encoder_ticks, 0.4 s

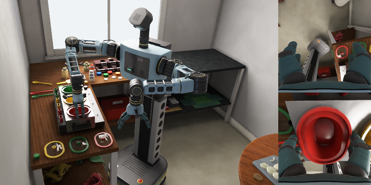R joints 101 55 -122 115 -95 66 1, 417 -223 114, 0 0 -100, -52 -85 0, 112, tips 18 -74 126, 19 73 127, -19 73 126, -19 -74 126. L joints 111 60 -108 110 -81 86 3, 448 251 252, 0 0 -100, 70 -71 0, 112, tips 19 76 126, 19 -75 126, -19 -75 126, -19 75 126. Torso joints 753. Base. Camera 1259 835 1013, -71 -50 -49, -60 80 6
3196,2672,656,3356,971,2800,2060,112,18,-74,126,19,73,127,-19,73,126,-19,-74,126,3305,2729,816,3304,1131,3030,2086,112,19,76,126,19,-75,126,-19,-75,126,-19,75,126,753,0,0,2048

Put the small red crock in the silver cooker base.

3194,2676,655,3354,970,2797,2054,112,19,-72,128,19,71,128,-19,72,127,-19,-73,127,3305,2728,816,3303,1131,3030,2086,112,19,76,125,19,-75,126,-19,-75,125,-19,75,126,753,0,0,2048
